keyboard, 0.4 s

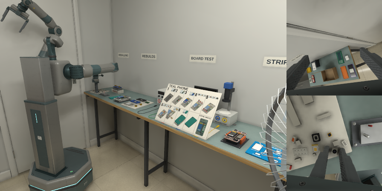R -566 503 2038, 0 100 0, 45 0 -89, 26. L -1137 -194 1590, -66 75 5, 69 59 42, 128. Base. Camera 1345, 0 26 97, 100 0 0

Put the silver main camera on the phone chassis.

R> f1 x3
